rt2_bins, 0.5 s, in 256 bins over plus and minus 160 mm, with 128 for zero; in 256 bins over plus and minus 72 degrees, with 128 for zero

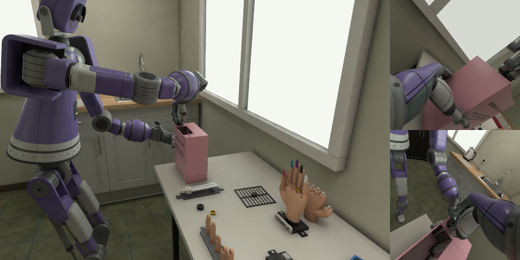R 467 102 238, 0 1 -100, -55 84 1, 18, tips 16 29 124, 24 63 126, 6 60 125, -10 42 56. L 493 111 113, 15 -98 -8, -99 -15 0, 96, tips 15 13 122, 20 -105 124, 4 -100 126, -13 -100 123. Base. Camera 336 -1073 607, 16 93 -33, 99 -17 0

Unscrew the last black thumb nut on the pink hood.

0 128 128 128 128 127 97 202 128 117 130 129 137 131 128 134 130 128 128 128 128 128 128 128 128 128 29 128 128 128 128 128 128 128 128 128 128 128 128 128 128 128
